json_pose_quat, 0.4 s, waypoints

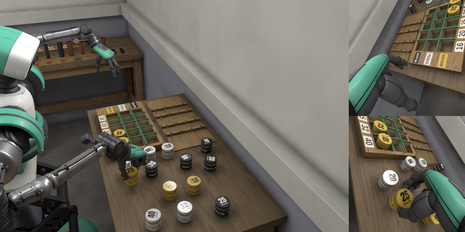R 392 -245 945, 0 0 -100, 70 71 0, 40, tips 15 19 124, 24 73 125, 7 74 125, -10 40 62, -21 40 56. L 426 392 1041, -2 0 -100, -71 70 1, 93, tips 15 7 124, 24 -101 126, 7 -101 125, -10 -40 66, -21 -39 60. Base. Camera 280 -1004 1642, 29 80 -54, 94 -34 -1
{"right": {"position": [0.392, -0.245, 0.945], "rotation": [0.002, -0.378, -0.926, -0.001], "gripper": 0.040, "thumb": [0.015, 0.019, 0.124], "index": [0.024, 0.073, 0.125], "middle": [0.007, 0.074, 0.125], "ring": [-0.010, 0.040, 0.062], "little": [-0.021, 0.040, 0.056]}, "left": {"position": [0.426, 0.392, 1.041], "rotation": [0.007, 0.388, -0.922, -0.002], "gripper": 0.093, "thumb": [0.015, 0.007, 0.124], "index": [0.024, -0.101, 0.126], "middle": [0.007, -0.101, 0.125], "ring": [-0.010, -0.040, 0.066], "little": [-0.021, -0.039, 0.060]}, "base": [0.000, 0.000, 0.000]}

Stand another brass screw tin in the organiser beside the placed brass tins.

{"right": {"position": [0.395, -0.174, 0.991], "rotation": [0.002, -0.378, -0.926, 0.003], "gripper": 0.025, "thumb": [0.017, 0.039, 0.119], "index": [0.023, 0.063, 0.123], "middle": [0.006, 0.063, 0.122], "ring": [-0.010, 0.041, 0.058], "little": [-0.021, 0.041, 0.053]}, "left": {"middle": [0.006, -0.101, 0.125]}}
